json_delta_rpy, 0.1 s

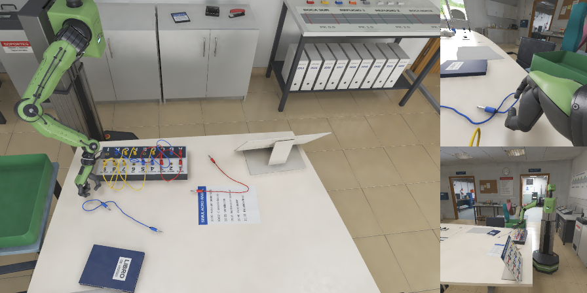R 177 -611 54, 36 -34 -87, -56 -82 9, 13, tips 18 27 107, 17 67 108, 7 44 74, -10 41 66. Base. Camera 687 -1338 1358, 4 63 -77, 100 4 8

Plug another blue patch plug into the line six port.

{"arm": {"position": {"x": 4.5, "y": -2.3, "z": -5.0}, "rotation": {"roll": 1.1, "pitch": -1.0, "yaw": 0.9}, "grip": 0.13}}
